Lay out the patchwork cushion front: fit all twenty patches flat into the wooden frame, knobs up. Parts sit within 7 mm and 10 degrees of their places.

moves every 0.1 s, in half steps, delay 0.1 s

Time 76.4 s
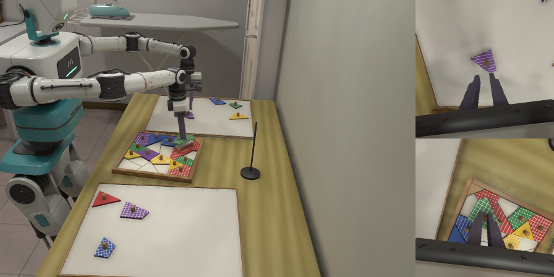C530 R482690581511599501515499401012e428611520 L483691649501599487600500508024e414624687

R502506528502490500500 L506508525
R500502510
hold
hold
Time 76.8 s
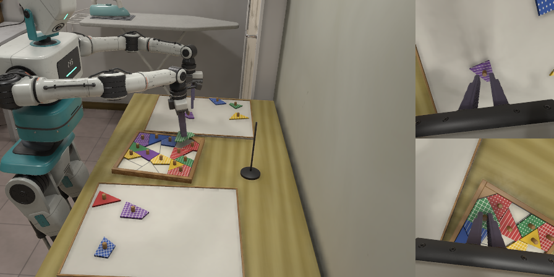C530 R482691587511599502521500402012e428613527 L484692653501599488600500508024e413624688

R500520500 L500512500
R500538500 L500526500
R500538498 L500534500
R502526498 L500532498
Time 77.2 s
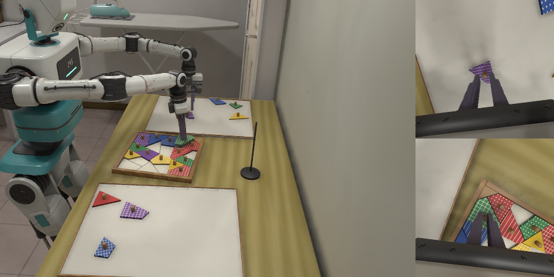C530 R482696587511599502521500402012e428616527 L484696653501599488600500508024e413625688

R500514500 L500524498
R500508500 L500516500
hold
hold
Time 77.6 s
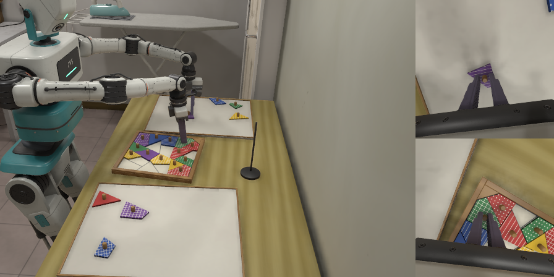C530 R482699587512599502521500402012e428618528 L484700653501599488600500508024e413628687

hold
R500502500500500500512 L502500500500500500476
hold
hold
hold
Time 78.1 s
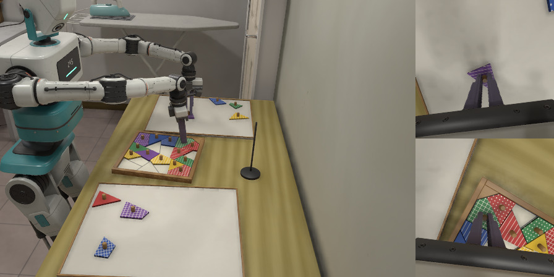C530 R482699587512599502521500402012e428618528 L484700653501599488600500508012e413628687

hold
R500500500
R500488500 L498490500
R500470500 L498474500
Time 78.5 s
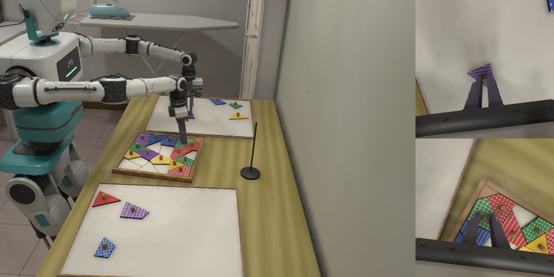C530 R482699586512599502521500402024e428618528 L484700653501599488600500508012e413628687

R495446495 L498458492
R489422486 L496448480
R477410470 L493452457500504500500
R463410451498500502500 L488470427500506500500
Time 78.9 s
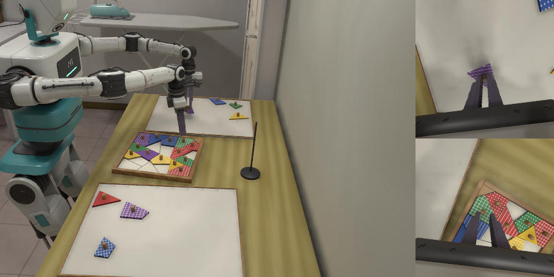C530 R480686584512599503521500402024e428611524 L483691650501599488600500508012e413625688

R448428432499500504500 L484486399500508500500e525494472
R437454418499500506500 L480496380500508500500e534494460
R429478409499500506500e476466393 L477500368500510500500
R426494408499500506500 L477500366500510500500
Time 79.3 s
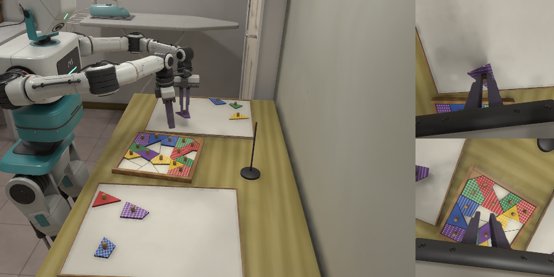C530 R469672569510599502521500402024e426600505 L479688627501599488600500502012e418623682

R427500410497500507500 L477500368498510500500
R429502409497500507500 L477502368498510500500
R428504407499500506500 L477500368498510500500
R426504408499500506500 L477498366500510500500e533500407
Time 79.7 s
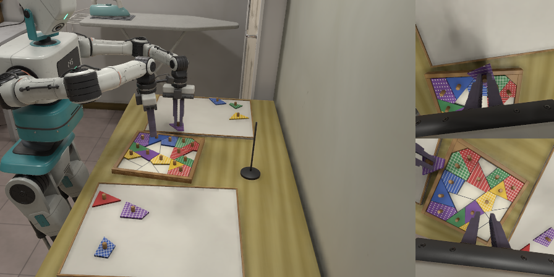C530 R453671549507600502521500402024e419596482 L475688598499599488600500494012e427625667

R426502408497500507500 L477498366500510500500e528494402
R428502407497500507500 L479500367500508500500e520496395
R428502407497500507500 L477504368498508500500e513498391
R427502410497500507500 L477504366498510498500
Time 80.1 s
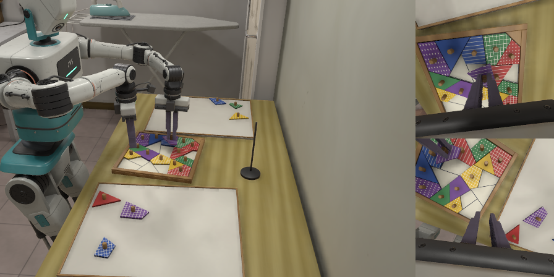C530 R438671529504600501521500402024e406597463 L470688569498599489599501487012e433624644

R432502415499500506500 L479506376500510498500
R441502425499500506500 L482510391500508498500
R455502442 L486512417498506498500
R469502462 L492510446498504498500
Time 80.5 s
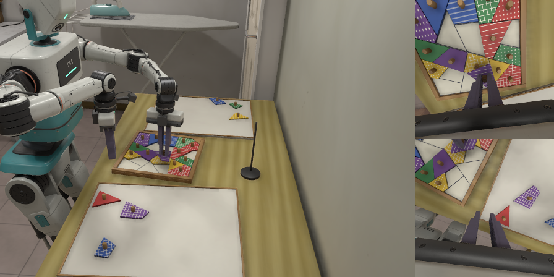C530 R424672512501600501521501402024e387602447 L465690543497599489598501480012e432624619

R484500481 L496506472
R494500493
L500500498
hold
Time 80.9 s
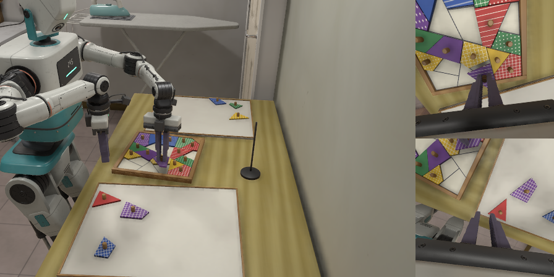C530 R421672508501600500521500402024e381604444 L464691537498599488598500479012e430625612

L500500500
L500512500
L500530502
L500538502
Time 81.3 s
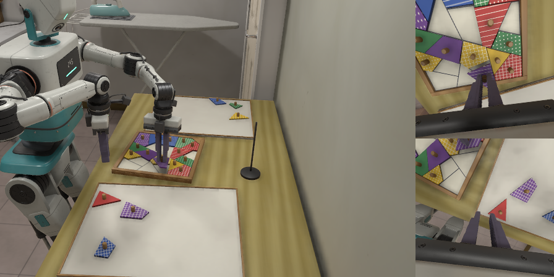C530 R421672508500600500521500402024e381604444 L464693537497599488598500479012e430625612

L502530500
L500520500
L500510500
L500506500
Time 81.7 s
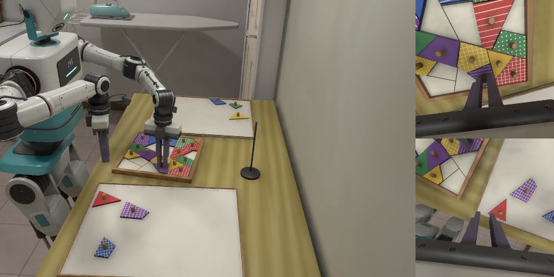C530 R421672508500600500521500402024e381604444 L464699537497599488598500479012e430629611

L500502500
hold
hold
L500500500500500500512
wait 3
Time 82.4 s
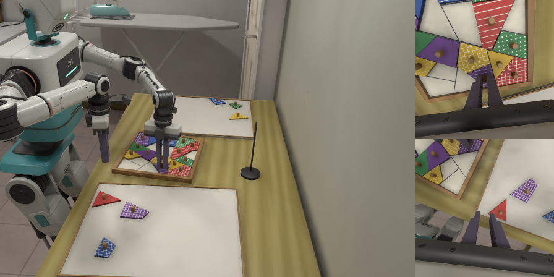C530 R421672508500600500521500402024e381604444 L464699537498599488598500479012e429629611

hold
hold
L500490500
L500472500
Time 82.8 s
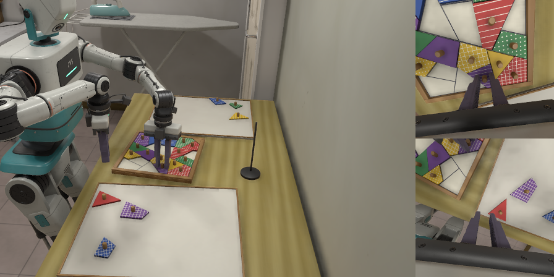C530 R421672508500600500521500402024e381604444 L464699537498599488598500479024e429629611

L497446507e509468512
L493422516e513452524
L483410534502500500500e516456544
L472410559e519460568
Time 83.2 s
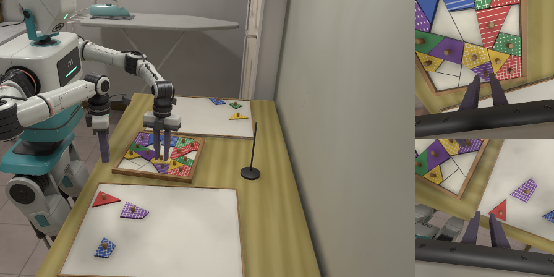C530 R421672508500600500521500402024e381604444 L464688539498599488598500479024e431623614

Re500494502 L462428580504500501500
L455454596506500501500
L451478605506500501500
L448494610
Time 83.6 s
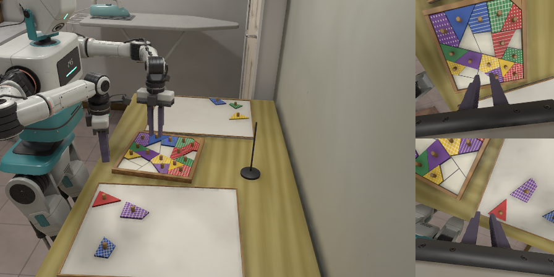C530 R421672508500600500521500402024e381603444 L456673555499600490598499479024e434616632

L448500608504500501500
L448502608506500501500
L448502608507500503500
L450504607507500503500
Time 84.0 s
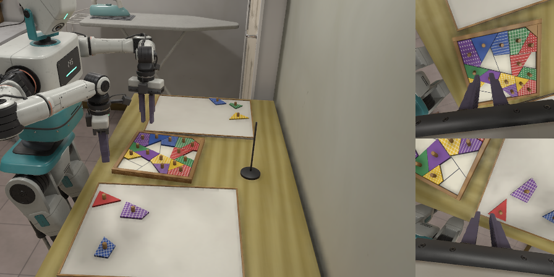C530 R421672508500600500521500402024e381603444 L445671578500600493598498479024e431617656

L450504607506500501500
L448502608506500501500e450496591
L450502601507500503500e447494583
L458502587e446496571
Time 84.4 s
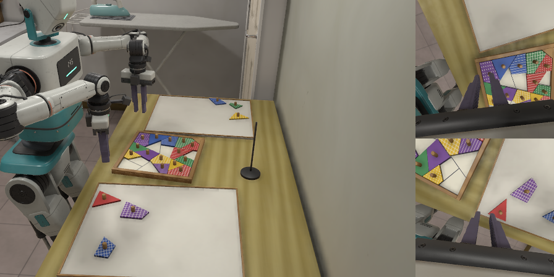C530 R421672508500600500521500402024e381603444 L434672602501600497598498480024e422618677

L467500567504500501500
L477500546
L489502525
hold
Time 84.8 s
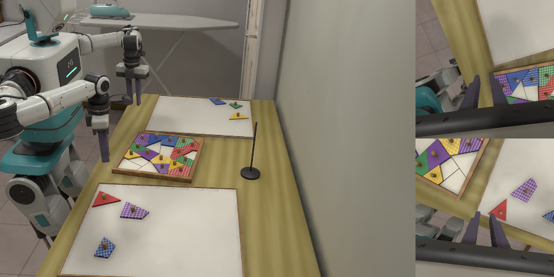C530 R421672508500600500521500402024e381603444 L426672617501600499598499480024e412617690

L500500500
hold
hold
B500500497
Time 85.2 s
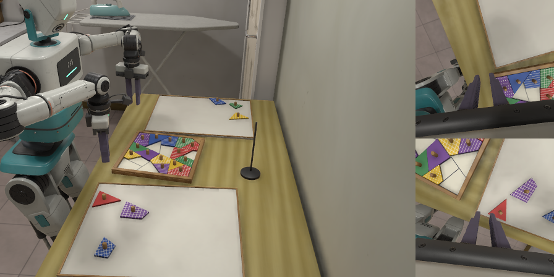C530 R421672508500600500521500402024e381603444 L426672618500600500598500480024e411617690

B500500489
B500500478
R500500498 B500500466
B500500455
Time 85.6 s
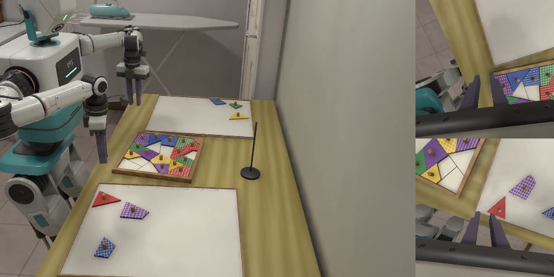C530 R419672505500600500518500402024e377603443 L427672615500600500597500476024e415617688

R500500498 B500500445
R498500498 L500500498500502500500 B500500437
B500500431
B500500427
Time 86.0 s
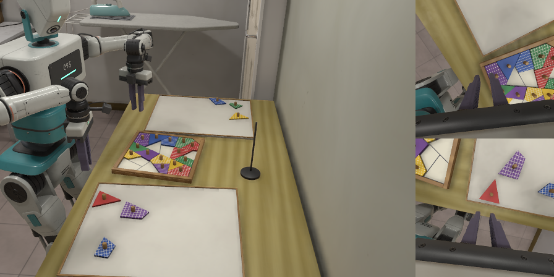C530 R406672494500600500502500400024e354603439 L433672600500600500592500460024e432617674

L502500500 B500500424
B500500423
L500500500 B500500425
B500500428
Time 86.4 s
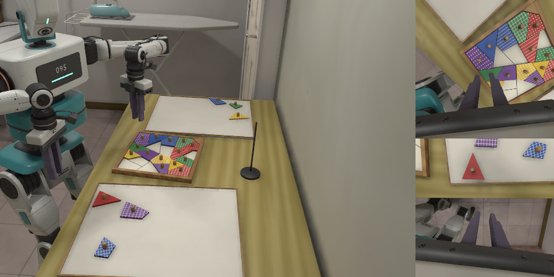C530 R386672481501600500479500402024e323604439 L436672578500600500580500440024e453617651

R500500500 B500500433
B500500440
B500500449
B500500458
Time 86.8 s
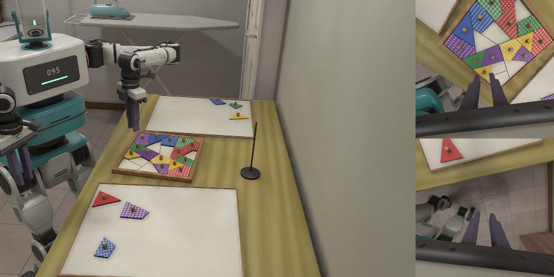C530 R365672474501600500459500409024e295604446 L435672559500600500566500425024e466617626

L500500502 B500500469
R502500500 B500500481
B500500492
R502500502 L500500502500498500500
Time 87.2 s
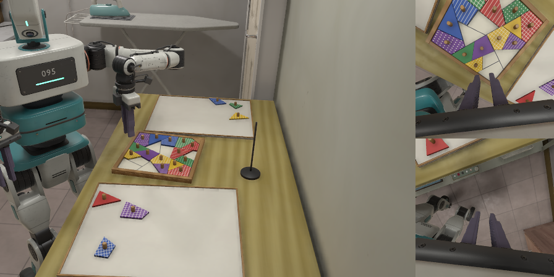C530 R355672472501600500450500413024e282604451 L432672550500600500558500419024e470617614

hold
hold
hold
R505500497 L506500511
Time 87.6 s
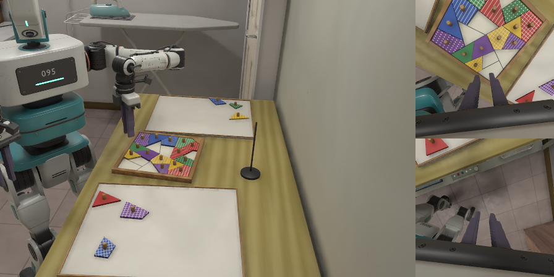C530 R355672472500600500450500413024e283603451 L432672550500600500559500419024e470617614

R515500495 L516500527500498500500
R528500490500500498500 L530500551502496500500
R539500483497500497500 L544500572502496498500
R548500477497500497500 L557500594502496498500
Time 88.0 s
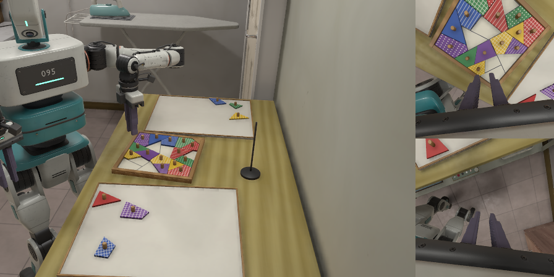C530 R358672471501600500450500413024e285603451 L436672556500600500560500420024e469617622

R558500475497500495500 L565500609502494498500
R562500474497500495500 L566500613502494498500
R560500473497500495500 L568500612503494497500
R560498473497500495500e544488496 L568500612503494497500
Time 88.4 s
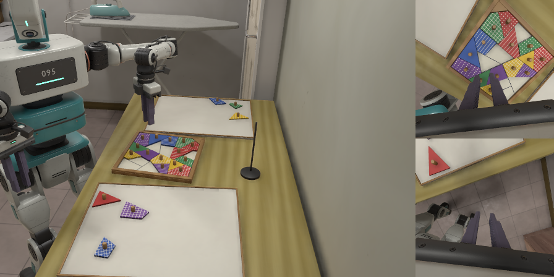C530 R370672465504600498450500413024e295601449 L449672578502600500563499422024e458617651

R560500475 L568500614503492497500
R560500475497500495500 L568500614503492497500e415492572
R561500472497500495500 L568502614503494497500e422498556
R560500473497500495500 L570500612503494497500e430498546
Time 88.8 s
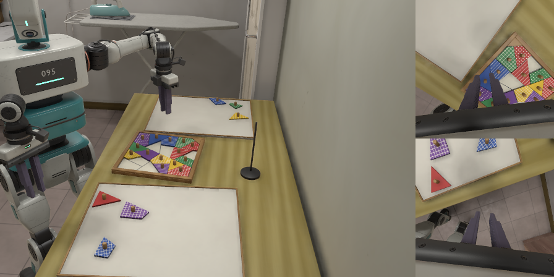C530 R384672460507600496450500413024e305600448 L464672603503600502567500426024e438614672

R560500475497500495500 L570500612503494497500e445496530
R560500473497500495500 L570500612503494497500e458498522
R561500472497500495500 L568500612503494497500
R561500472497500495500 L570500612503494497500
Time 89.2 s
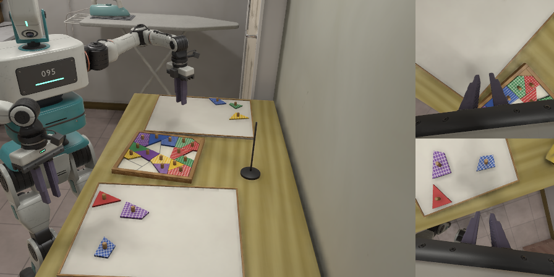C530 R397672454510599495450500413024e316600448 L479672628504600504571500429024e425614680

R560502473497500495500 L570504612503494497500
R560512473497500495500 L570514612503494495500e502504500
R560524475497500495500 L570524612503494495500
R560536475497500495500 L572536611503494497500
